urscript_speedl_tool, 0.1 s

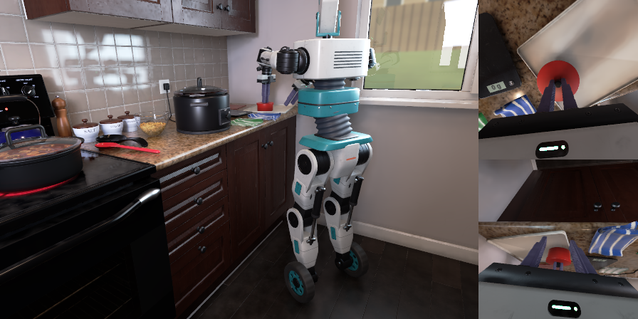R 305 246 1871, -44 79 43, -69 0 -72, 59. L 163 240 1980, -5 100 6, 74 0 67, 16. Base. Camera 1226, -1 31 95, 100 3 0

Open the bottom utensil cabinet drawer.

speedl(in_tool([0.000, 0.000, 0.000, 0.00, 0.00, 0.00]), a=5) # right
rq_move(137) # right
speedl(in_tool([-0.001, 0.001, -0.058, -0.01, -0.07, 0.00]), a=5) # left
rq_move(254) # left
set_base([0.000, 0.000, 0.00])
